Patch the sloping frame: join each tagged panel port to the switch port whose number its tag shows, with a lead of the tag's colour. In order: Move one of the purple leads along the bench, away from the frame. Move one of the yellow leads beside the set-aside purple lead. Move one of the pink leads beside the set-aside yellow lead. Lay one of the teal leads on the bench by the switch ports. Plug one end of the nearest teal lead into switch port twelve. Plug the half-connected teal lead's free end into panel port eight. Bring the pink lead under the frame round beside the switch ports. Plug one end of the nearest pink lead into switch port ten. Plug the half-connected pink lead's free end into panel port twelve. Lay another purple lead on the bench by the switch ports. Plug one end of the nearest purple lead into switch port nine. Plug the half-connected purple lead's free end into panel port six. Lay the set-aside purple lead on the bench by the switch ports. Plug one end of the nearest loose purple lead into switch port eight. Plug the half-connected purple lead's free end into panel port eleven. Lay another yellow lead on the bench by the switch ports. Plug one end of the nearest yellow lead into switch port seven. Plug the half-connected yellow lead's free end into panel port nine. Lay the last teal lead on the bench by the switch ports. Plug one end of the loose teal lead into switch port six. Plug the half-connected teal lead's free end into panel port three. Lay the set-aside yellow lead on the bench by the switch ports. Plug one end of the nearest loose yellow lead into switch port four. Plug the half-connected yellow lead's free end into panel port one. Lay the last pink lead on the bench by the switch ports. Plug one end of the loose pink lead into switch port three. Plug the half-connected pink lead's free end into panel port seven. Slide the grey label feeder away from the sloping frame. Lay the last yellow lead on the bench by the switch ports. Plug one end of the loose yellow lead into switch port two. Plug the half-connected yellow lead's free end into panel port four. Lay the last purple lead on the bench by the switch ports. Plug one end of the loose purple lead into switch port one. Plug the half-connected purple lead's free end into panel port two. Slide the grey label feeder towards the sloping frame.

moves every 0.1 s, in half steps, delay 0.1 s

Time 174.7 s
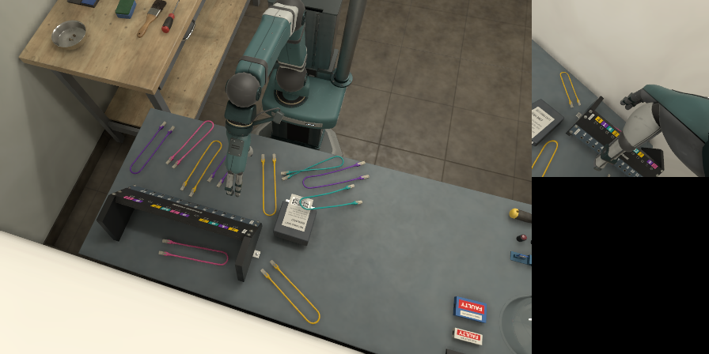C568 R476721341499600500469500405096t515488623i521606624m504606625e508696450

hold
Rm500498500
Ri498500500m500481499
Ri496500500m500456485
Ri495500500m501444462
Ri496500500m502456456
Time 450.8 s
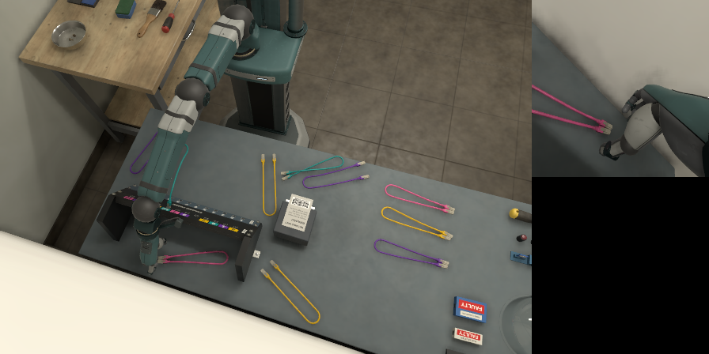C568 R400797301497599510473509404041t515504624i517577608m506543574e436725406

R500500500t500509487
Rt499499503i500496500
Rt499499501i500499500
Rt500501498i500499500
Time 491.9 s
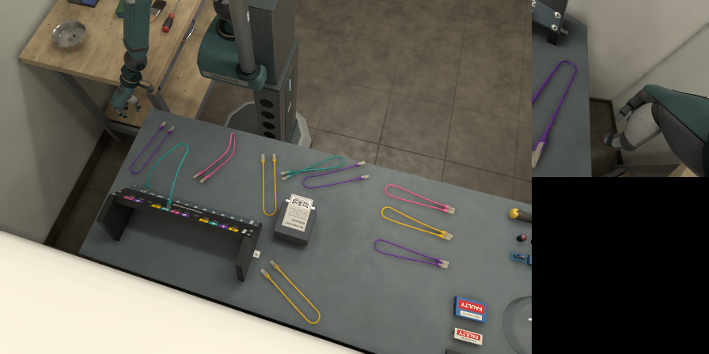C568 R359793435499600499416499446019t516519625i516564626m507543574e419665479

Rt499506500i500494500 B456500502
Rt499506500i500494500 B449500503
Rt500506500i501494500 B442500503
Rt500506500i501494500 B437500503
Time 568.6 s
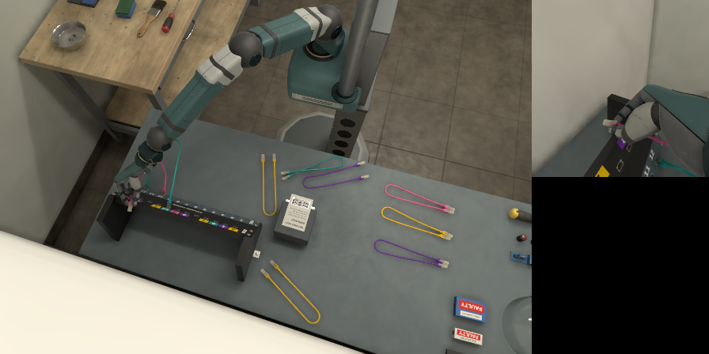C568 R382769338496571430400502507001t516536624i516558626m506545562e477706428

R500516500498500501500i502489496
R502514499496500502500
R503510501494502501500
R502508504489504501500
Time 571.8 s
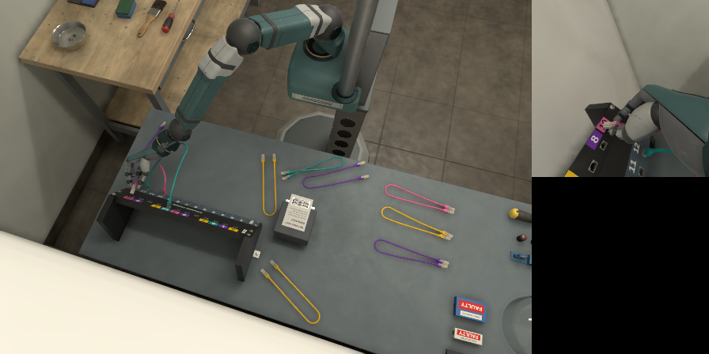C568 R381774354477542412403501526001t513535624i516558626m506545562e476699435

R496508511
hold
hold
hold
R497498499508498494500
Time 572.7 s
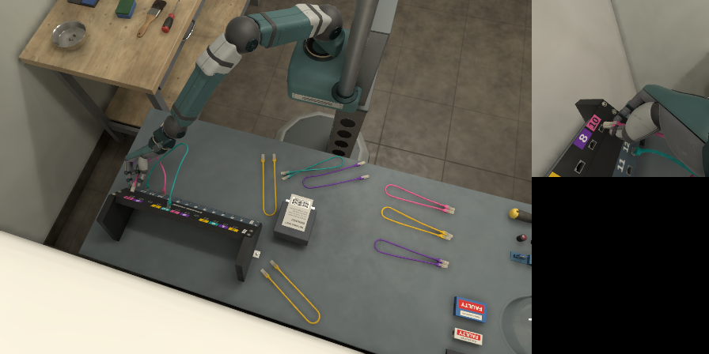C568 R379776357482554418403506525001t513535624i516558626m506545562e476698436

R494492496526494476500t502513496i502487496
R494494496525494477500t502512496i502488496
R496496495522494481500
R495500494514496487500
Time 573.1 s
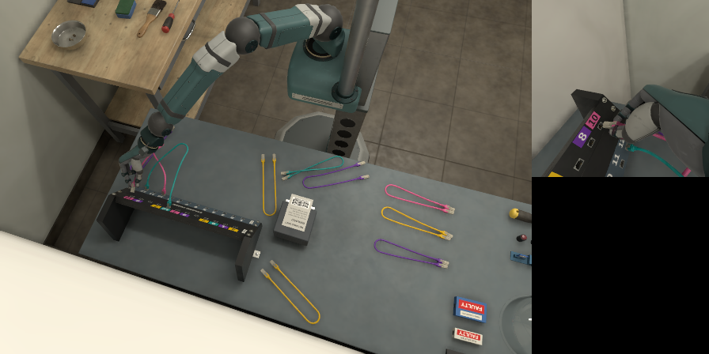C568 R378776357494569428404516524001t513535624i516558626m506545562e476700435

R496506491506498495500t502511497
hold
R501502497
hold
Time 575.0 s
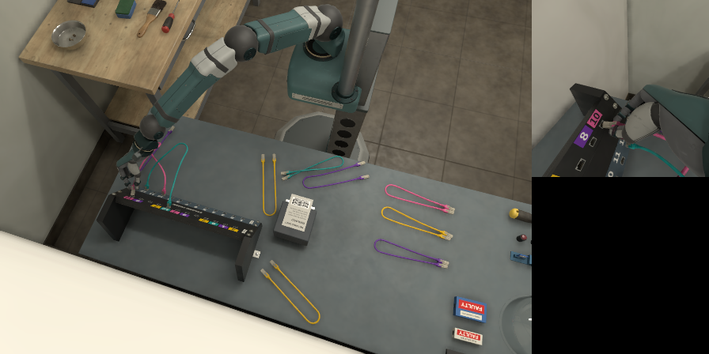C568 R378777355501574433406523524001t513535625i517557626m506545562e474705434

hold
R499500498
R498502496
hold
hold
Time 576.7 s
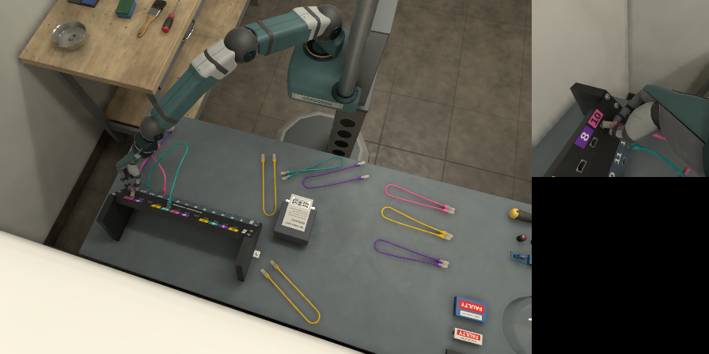C568 R377778354501574432406523524001t513535625i517557626m506545562e474706433

hold
hold
hold
R500498500504496498500
R499498498510494498500
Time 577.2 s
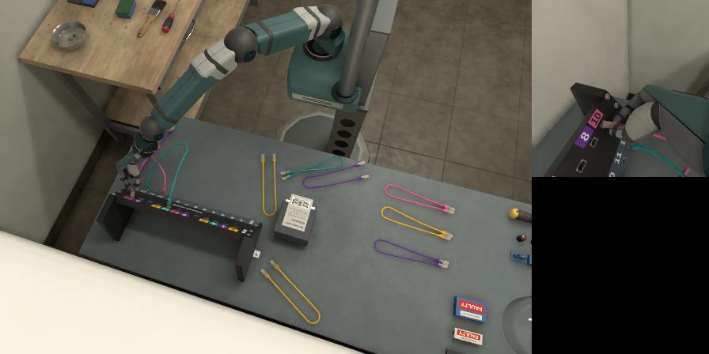C568 R377778354501574433406523524001t513535625i517557626m506545562e474706433

R497498499512492497500
R496498497513492494500
R496496497513492494500
R496496497511492495500
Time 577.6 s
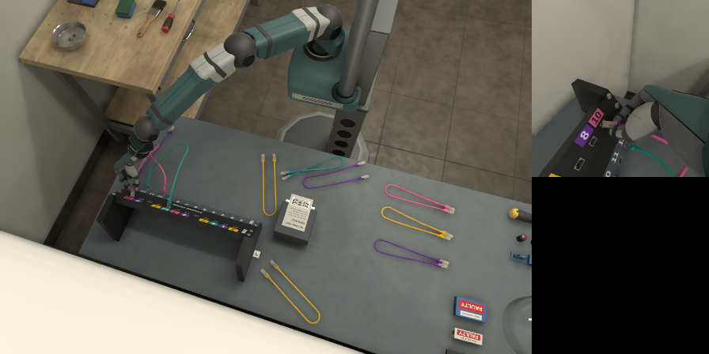C568 R377778354507579439405524520001t514535625i517557626m506545562e473710432

R497498499507494497500
R497500499504496498500
hold
R499500498
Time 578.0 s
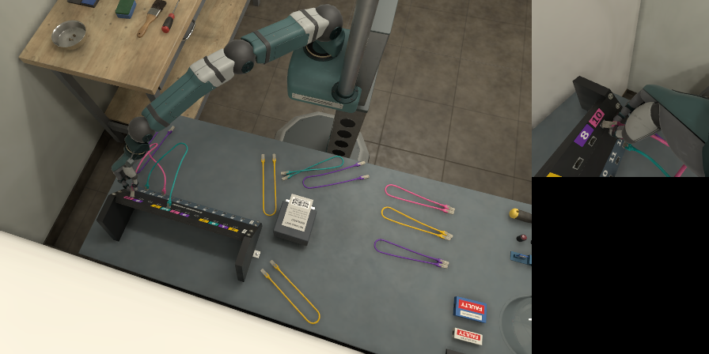C568 R377778354511582443405525518001t513535625i517557626m506545562e471716432

hold
R499502498
Rt503515495i501487495
Rt504517494i502485494
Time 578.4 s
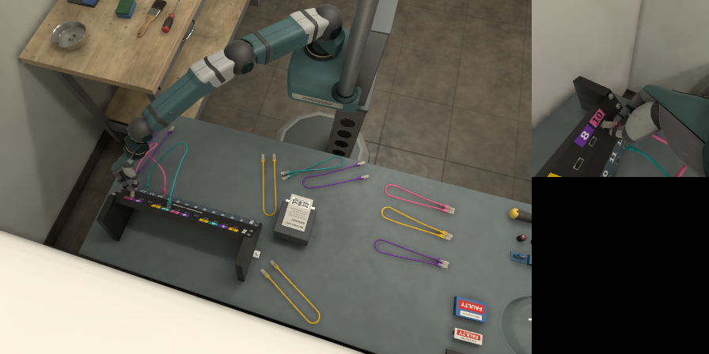C568 R377778353511582443405525518001t513535625i517557626m506545562e471717431

R501500497t504519493i502483493
Rt504521492i503481492
Rt505523491i504478491
Ri504477490
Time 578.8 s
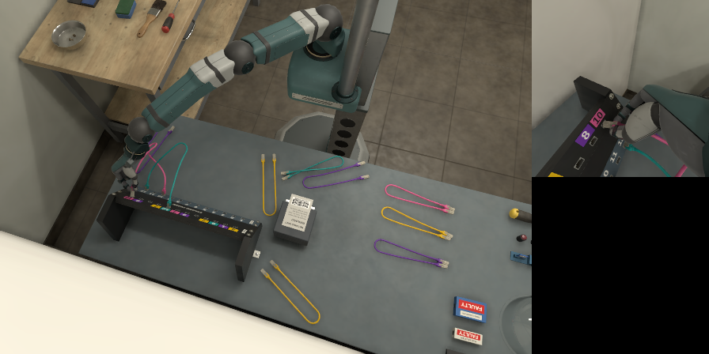C568 R377778353511582443405525518000t513536624i516557626m506545562e471717431

Rt505523491
R501502497497502499500
R501502497496504497500
hold
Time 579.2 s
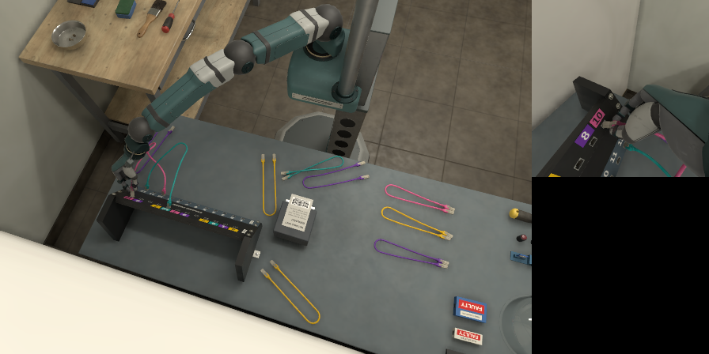C568 R377778353510581442405525519000t513536624i519557626m506545562e471717431

R500500496500500500500
hold
R500500496
R499498494500498500500
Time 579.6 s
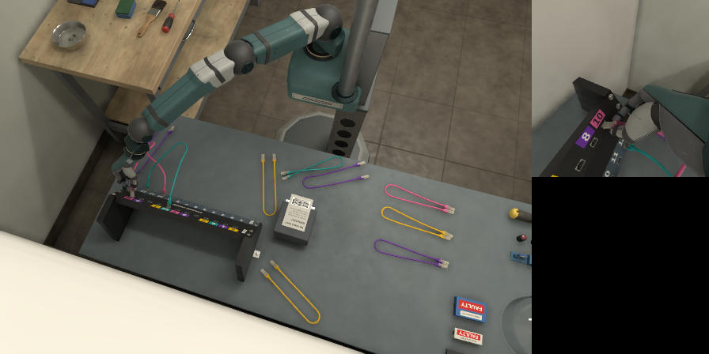C568 R377777353510581442405526519000t513536624i519557626m506545562e471717431

hold
hold
Rt507522492
hold
hold
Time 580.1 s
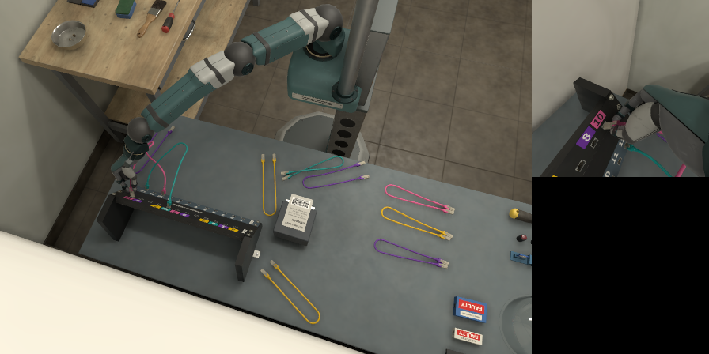C568 R376777353510581442405526519000t513536624i519557626m506545562e471718431

R502502499494506501500
R503504501489510501500
R503504501486512504500
R503502501486508507500
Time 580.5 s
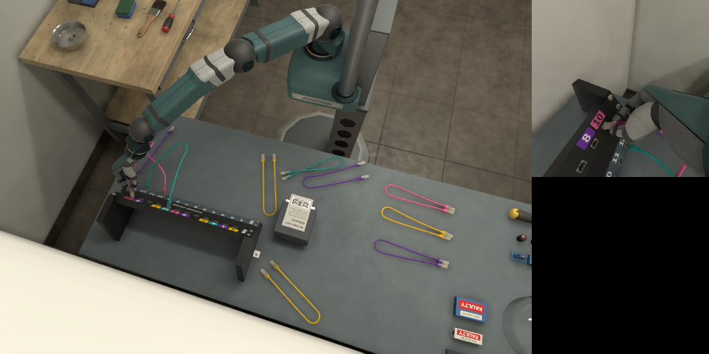C568 R377777353508579439406526522000t513537624i519557626m506545562e472714432

R504502498486508509500t507522491
R502502499486506509500
R502502499488506508500
R504500498488504508500t504522491
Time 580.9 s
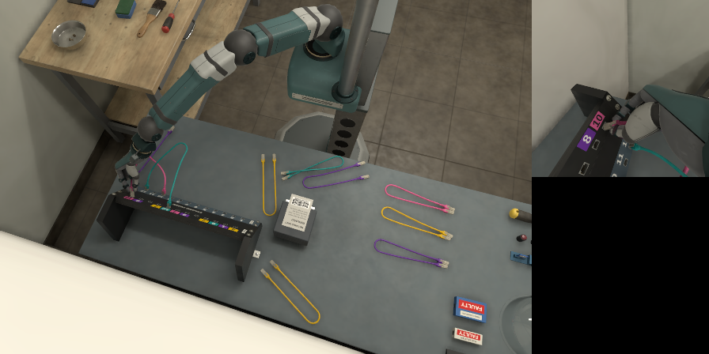C568 R377778353500573432406524525000t513537624i519557626m506545562e474707433

R503500496492502506500
R503500496494502505500
hold
hold
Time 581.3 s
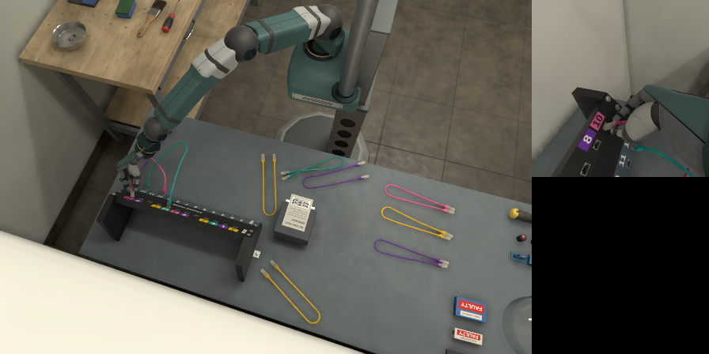C568 R377778353496569427406521525000t512537624i519558626m506545562e474704433

hold
R501500493
R502500490
hold
R504500489
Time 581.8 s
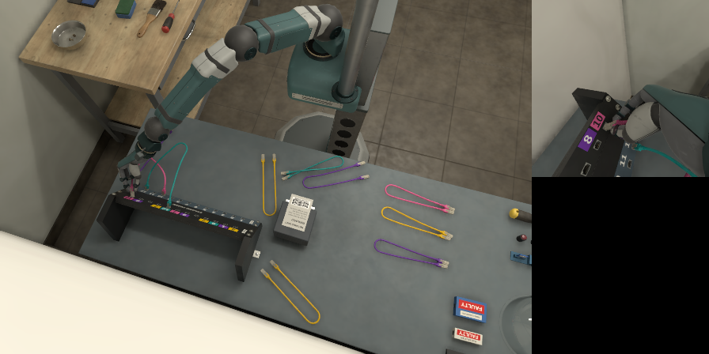C568 R377778353496568427406521526000t512538623i519558626m506545562e474704433

R504500489501498502500
R503500488
R505500487
hold
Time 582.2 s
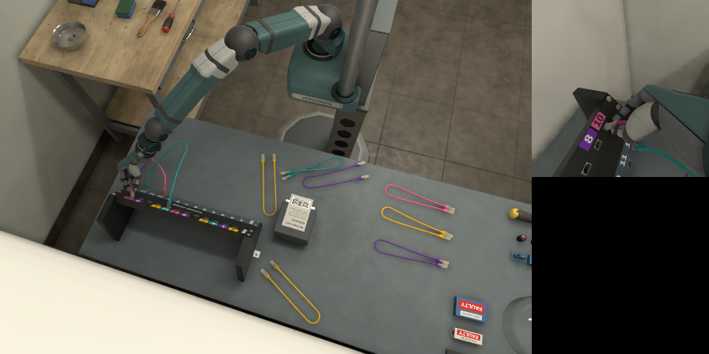C568 R377777353496568427405521525000t511538623i519558626m506545562e475705433

hold
hold
hold
R502500490
R501500493
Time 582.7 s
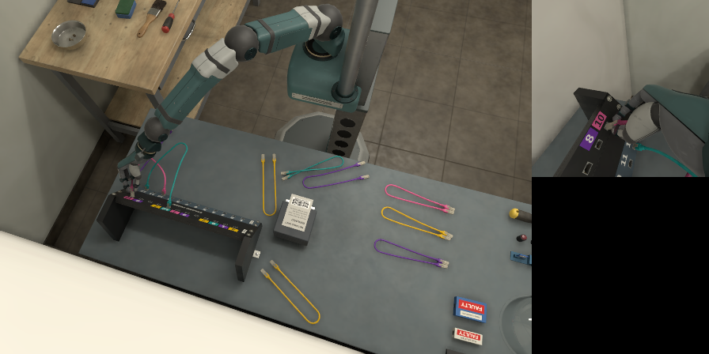C568 R377777353496568427405521525000t511539623i519559626m506545562e475704433

R501502493498500501500
R499502494
hold
R499500494
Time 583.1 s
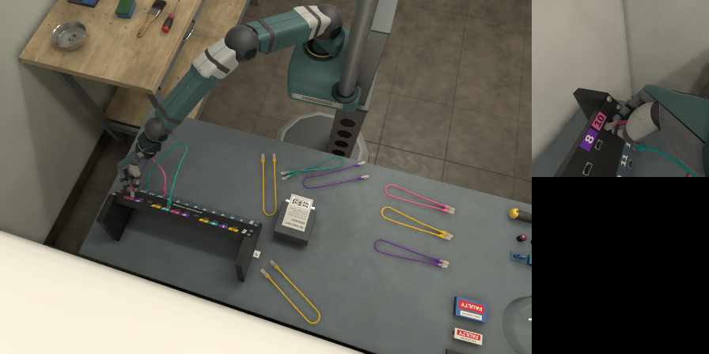C568 R377777353496568427406521525000t511539623i519559626m506545563e475704433

hold
hold
R499500498500500500500
hold
hold
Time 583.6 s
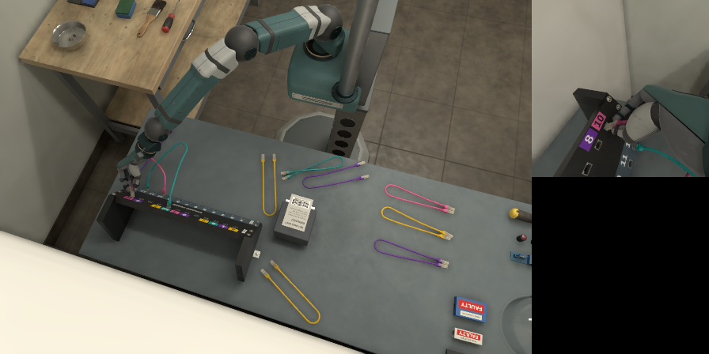C568 R377777353496568427406521525000t511539623i519558626m506545563e475704433

hold
R500500500500500500500
hold
hold
hold
R500500500
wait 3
R500500496t506520493
R499500494t505514495i500480491m500500502
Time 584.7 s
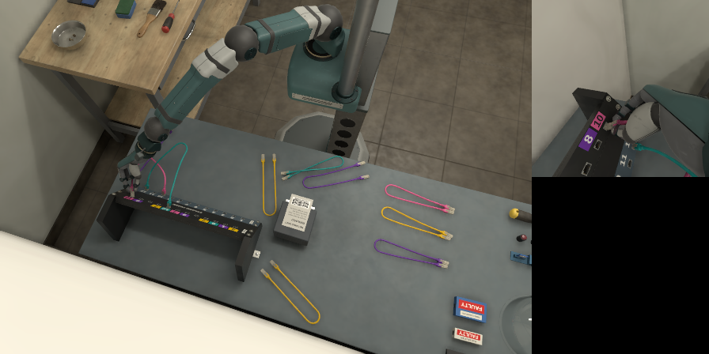C568 R377777353496568427406521526000t511538623i519558626m506545563e475704433

R499500494t504502499i499492496m500498507
R500500496499500503500t504494501i499504499m500499507
R503500501496500506500t505493501i499506500
R504500505493500512500t505493501i499506500m500500504
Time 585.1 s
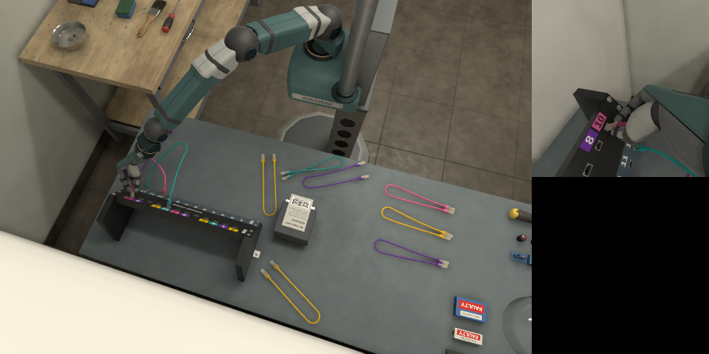C568 R377777352496568427406521525001t512535624i516559625m506543568e474705433

R507500510492500515500t502496500m500500504
R506502513490500516500t500499500m500500504
R504500514491500518500i499500500m500501505
R505500511491500518500i500499500m499501505
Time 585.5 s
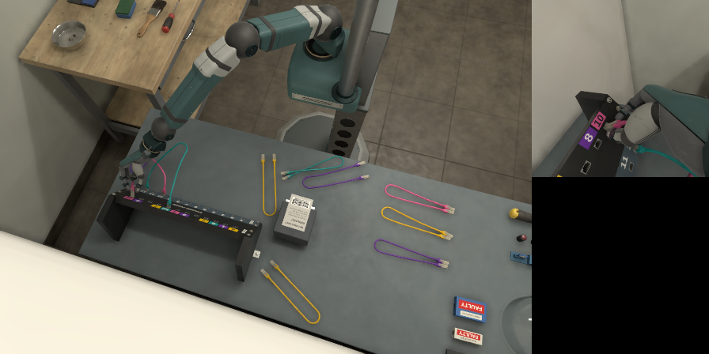C568 R378777354489563423404513524010t516529624i515564625m507543573e476701434

R504500509493500512500i500499500
R503500505494500510500
hold
R503500501
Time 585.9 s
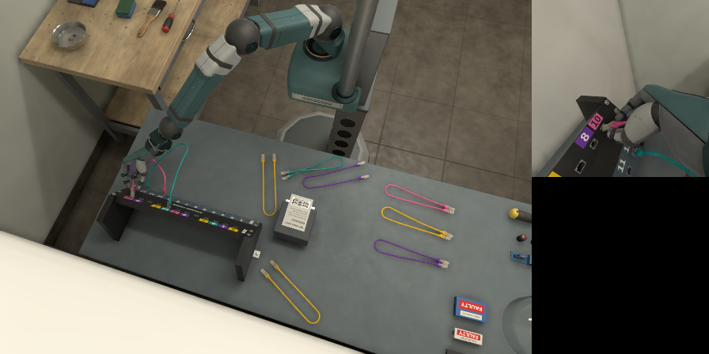C568 R378777355484557420403505523010t515530624i515564625m506544577e476700435

Rm500500499
Rt500505500i500495500m500499497
Ri499500500
Rt500505500i500501500
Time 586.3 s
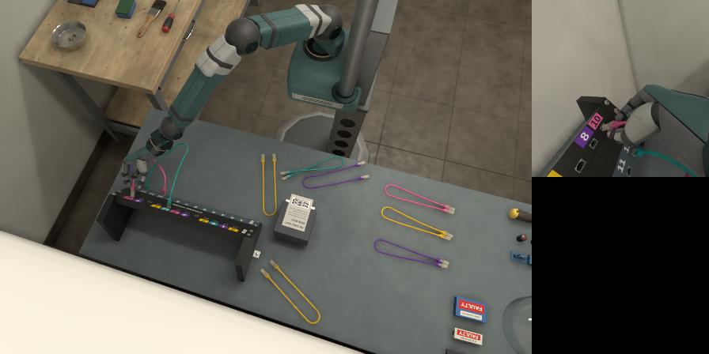C568 R379777356483557419403504523010t515530624i515564625m506544577e476699435

Rt500505500i500501500
Rt500504500
Rt500504500
Rt500505500
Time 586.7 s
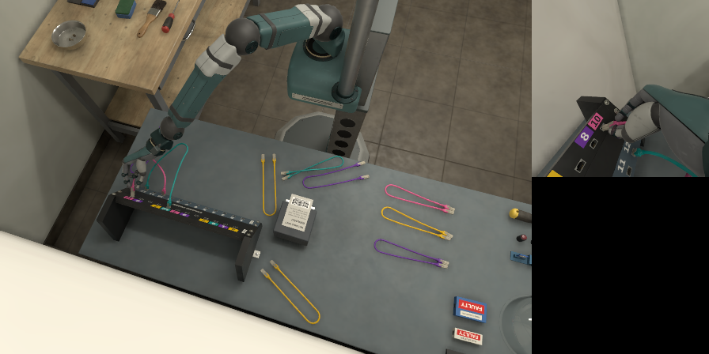C568 R379777356483557419403504523002t516536625i515564626m506543575e476699435

hold
Rt500502499i501495499
Rt500507498i501490498m500500498
Rt501511496i502486496m501500497
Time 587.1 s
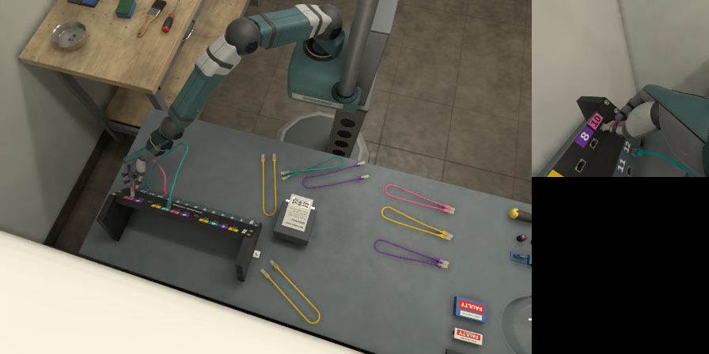C568 R379777356483557419403504523000t515539625i515564626m506543575e476699435

Rm501500497
Rm500500497
Rm500500497
R501498497m500500497
R504494494m500500497
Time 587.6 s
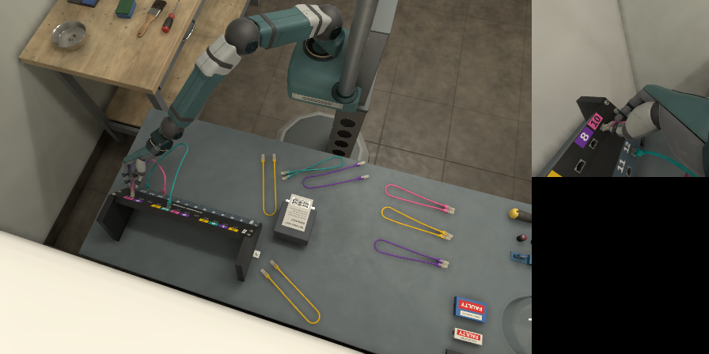C568 R378777356483557419403504523000t515539625i516562626m506544570e476699435

R506492490
R507494488500498500500m500500497
R506496489
R502498490m500500497
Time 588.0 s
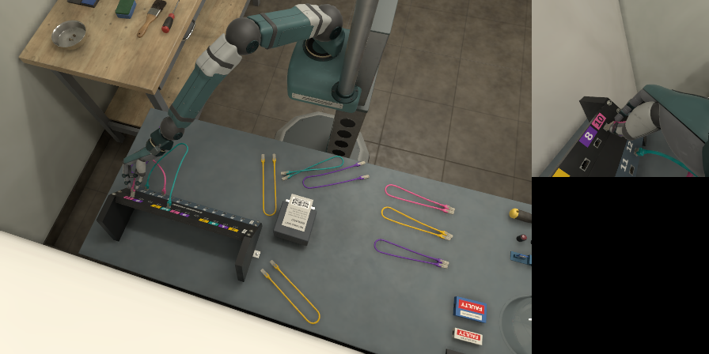C568 R379776354484557419403504523000t515539625i515562626m507544567e476699435

R501502488499500498500
R501506488
R499504489m500501498
R499504487
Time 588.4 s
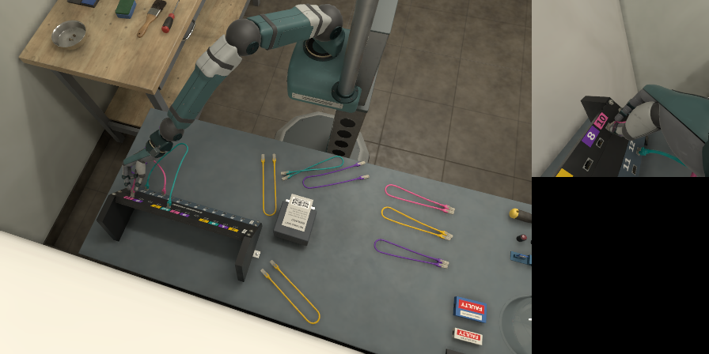C568 R379776353484557419403505523000t515539625i515562625m507544564e476700434

R500504487500498500500
hold
hold
hold
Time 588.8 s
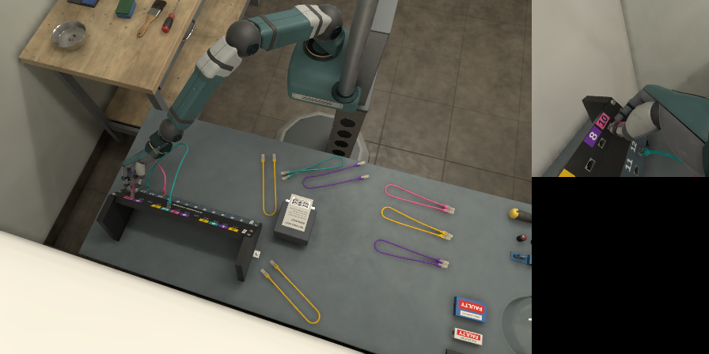C568 R379776352485557419403505522000t515539625i515562625m507544562e476700434

hold
R499504494t502514495i502485496
R498506492t502515494i502484495
hold
R500506491i503484495m500501500
hold
